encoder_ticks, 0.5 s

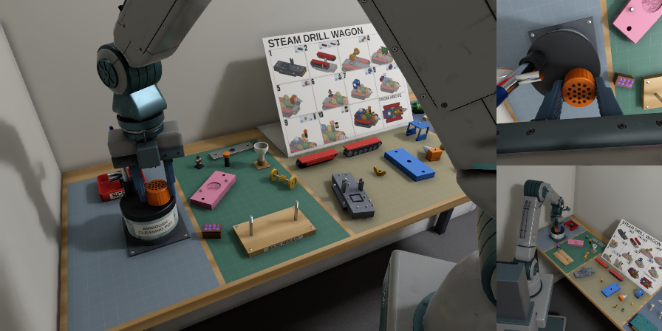R joints 6 32 -6 101 4 47 38, 568 -95 900, 0 -1 -100, -79 -62 0, 39. Torso joints 479. Base. Camera 233 294 1267, 32 -77 -55, -93 -36 -3
2114,2411,1977,3195,2095,2585,2479,39,479,0,0,2048

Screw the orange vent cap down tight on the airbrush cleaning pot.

2140,2410,2011,3195,2071,2583,2364,49,479,0,0,2048
